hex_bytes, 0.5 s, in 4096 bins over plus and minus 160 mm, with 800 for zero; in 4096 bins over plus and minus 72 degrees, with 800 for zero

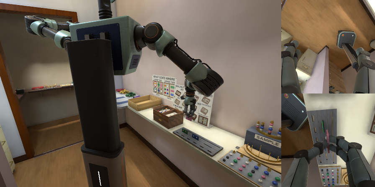R 328 414 863, 0 100 0, 86 0 51, 0, tips 0 -8 145, 12 8 146, -12 7 146. L -523 -44 1197, 0 100 0, 95 0 -31, 126, tips 0 75 145, 12 -74 147, -12 -74 147. Base. Camera 569, -1 26 97, 100 5 0

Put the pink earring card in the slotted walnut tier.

DE986E7897AB7FE80FFFB8008008008008008008008008008077F8804800800800000800800800800800800800800800800800800
